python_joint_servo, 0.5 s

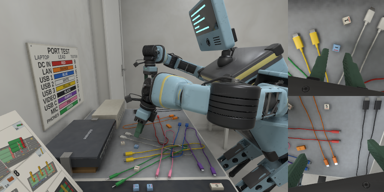R joints 145 38 -88 98 -71 100 -138, 511 -175 208, 3 2 -100, 35 -94 -1, 110. L joints 135 44 -99 109 83 -74 50, 566 177 78, 33 -9 -94, -29 -96 -1, 28. Torso joints 304. Base. Camera 524 805 398, 2 -97 -25, -100 -2 -3
right.servo_j([2.538, 0.658, -1.544, 1.711, -1.248, 1.745, -2.408])
right.gripper.move(0.110)
left.servo_j([2.363, 0.760, -1.721, 1.895, 1.441, -1.290, 0.868])
left.gripper.move(0.028)
torso.move(0.304)
base.move(0.000, 0.000, 0.000)

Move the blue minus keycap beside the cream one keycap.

left.servo_j([2.272, 0.727, -1.759, 1.849, 1.351, -1.215, 0.880])
